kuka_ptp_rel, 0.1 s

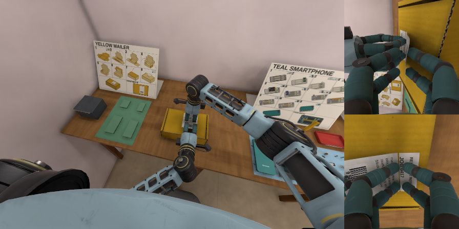R joints 61 9 -73 72 57 -91 58, 502 -4 80, 4 0 -100, 100 1 4, 3, tips 18 -10 129, 19 9 129, -19 8 129, -19 -10 129. L joints -13 2 -51 110 -66 -58 63, 428 -7 102, 93 1 -36, -36 0 -93, 9, tips 19 16 130, 19 -9 129, -19 -10 129, -19 14 130. Torso joints 742. Base. Head 12 55. Camera 120 14 629, 56 12 -82, 21 -98 0

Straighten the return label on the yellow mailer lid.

R: GRIP(12.7)
L: GRIP(9.9)
L: SET_middle({middle_x 0.0, middle_y -1.3, middle_z 1.1})
